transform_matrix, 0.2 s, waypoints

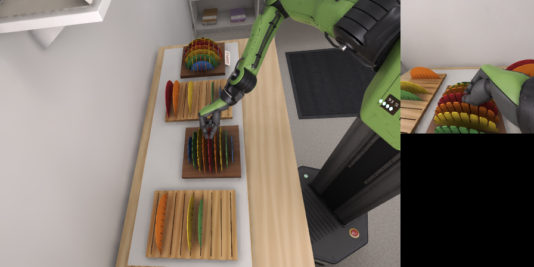R 418 -327 118, 40 49 -77, 78 -62 1, 0, tips 15 40 125, 16 54 126, 6 44 67, -10 42 59. Base. Camera 553 102 843, -13 -52 -84, -88 45 -15
matrix: 0.477 0.781 0.404 0.418 0.609 -0.625 0.489 -0.327 0.634 0.012 -0.773 0.118; gripper: 0.000; thumb: 0.015 0.040 0.125; index: 0.016 0.054 0.126; middle: 0.006 0.044 0.067; ring: -0.010 0.042 0.059
base: 0.000 0.000 0.000

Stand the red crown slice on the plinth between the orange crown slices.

matrix: 0.478 0.782 0.401 0.416 0.607 -0.624 0.493 -0.329 0.635 0.008 -0.772 0.121; gripper: 0.003; thumb: 0.015 0.033 0.124; index: 0.016 0.060 0.125; middle: 0.006 0.044 0.068; ring: -0.010 0.041 0.060
base: 0.000 0.000 -0.001
